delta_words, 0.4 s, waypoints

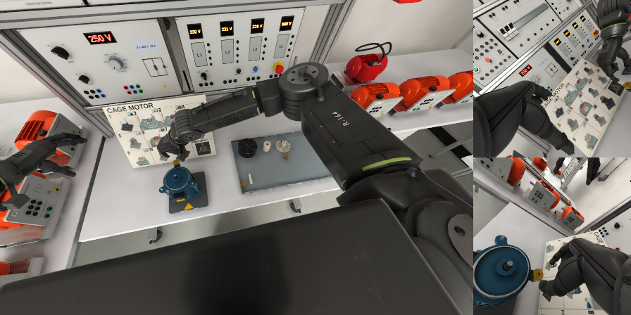R -231 501 294, -2 100 1, -99 -2 16, 21, tips 13 16 105, 13 63 105, 5 37 62, -8 34 56, -17 33 50. L -448 383 224, 10 91 41, -20 42 -88, 81, tips 13 10 103, 18 -89 104, 3 -90 105, -11 -90 102, -24 -88 86. Base. Camera 720, 0 87 50, 100 0 0

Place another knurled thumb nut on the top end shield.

R right 111 down 36 near 13 tipaway 5 cw 25 tipleft 14 open 1t501500500i500500500m500500500r500500500l500500500 L right 1t500500500 B500500500
